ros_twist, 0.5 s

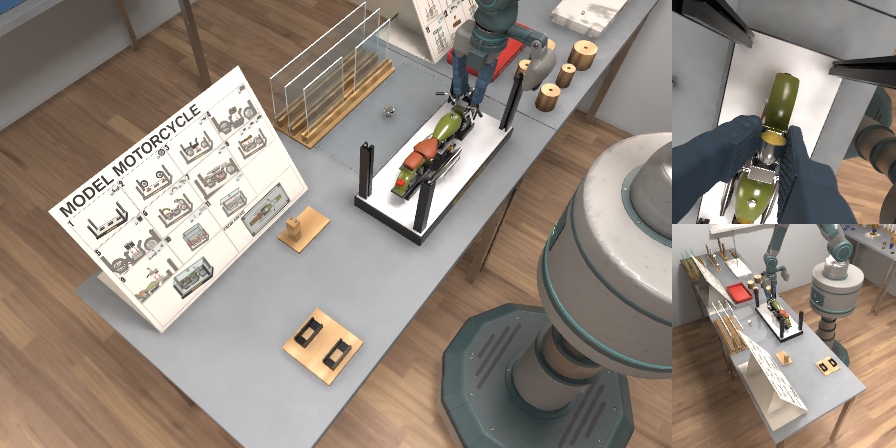R 442 -119 917, -1 1 -100, -100 -1 1, 21. Base. Camera 132 698 1706, 36 -42 -83, -78 -62 -2

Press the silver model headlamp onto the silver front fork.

twist: {linear: {x: -0.005, y: 0.000, z: 0.000}, angular: {x: 0.00, y: 0.00, z: 0.00}}
gripper: {position: 0.033}
cmd_vel: {linear: {x: 0.000, y: 0.000}, angular: {z: 0.000}}
